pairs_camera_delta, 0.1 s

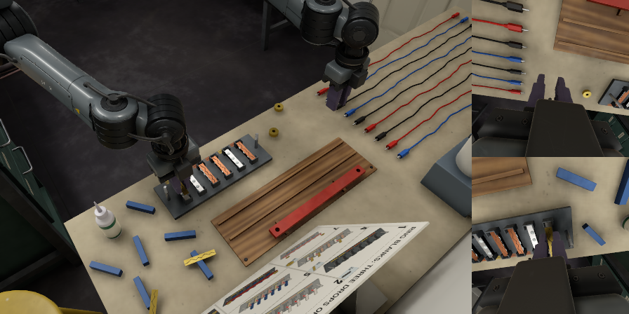R -122 60 772, 1 60 80, -80 48 -36, 11. L 249 -137 863, 0 61 80, -80 48 -36, 22. Base. Camera 710, 0 -60 -80

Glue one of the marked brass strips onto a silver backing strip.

R: position x=+0 y=+3 z=+4 grip=-11 | L: position x=+0 y=+0 z=+0 | base forward=+0 left=+0 turn_left=+0.0
